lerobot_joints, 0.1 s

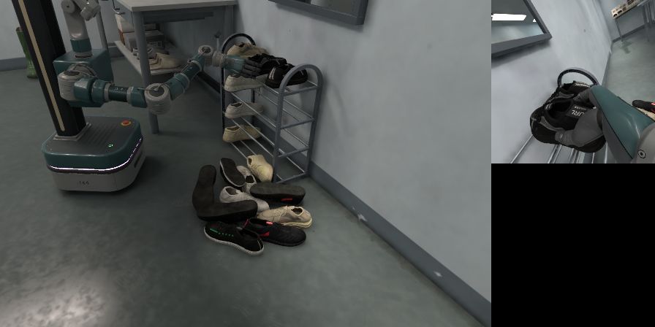R joints 82 6 -66 71 3 -74 138, 781 88 572, 81 48 -34, 55 -83 11, 58, tips 24 8 126, 21 80 129, 2 82 127, -15 81 123, -34 86 110. Torso joints 52. Base. Camera 769 -1406 1057, -1 82 -57, 100 3 2
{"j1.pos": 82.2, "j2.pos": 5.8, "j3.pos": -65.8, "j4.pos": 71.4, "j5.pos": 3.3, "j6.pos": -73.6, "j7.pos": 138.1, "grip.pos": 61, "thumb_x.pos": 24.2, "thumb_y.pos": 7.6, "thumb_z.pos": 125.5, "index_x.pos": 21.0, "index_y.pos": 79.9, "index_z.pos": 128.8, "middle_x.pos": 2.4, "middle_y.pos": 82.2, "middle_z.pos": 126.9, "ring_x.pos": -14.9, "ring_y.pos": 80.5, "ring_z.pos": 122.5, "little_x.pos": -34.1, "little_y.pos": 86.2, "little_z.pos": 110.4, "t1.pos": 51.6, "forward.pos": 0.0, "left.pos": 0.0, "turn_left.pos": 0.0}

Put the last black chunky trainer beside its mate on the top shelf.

{"j1.pos": 83.5, "j2.pos": 0.5, "j3.pos": -65.8, "j4.pos": 60.3, "j5.pos": 2.1, "j6.pos": -67.6, "j7.pos": 138.5, "grip.pos": 45, "thumb_x.pos": 17.9, "thumb_y.pos": 40.8, "thumb_z.pos": 120.5, "index_x.pos": 20.9, "index_y.pos": 73.5, "index_z.pos": 128.7, "middle_x.pos": 4.1, "middle_y.pos": 67.3, "middle_z.pos": 124.0, "ring_x.pos": -13.1, "ring_y.pos": 64.7, "ring_z.pos": 120.2, "little_x.pos": -34.2, "little_y.pos": 86.3, "little_z.pos": 110.7, "t1.pos": 51.5, "forward.pos": -0.1, "left.pos": 0.0, "turn_left.pos": 0.0}
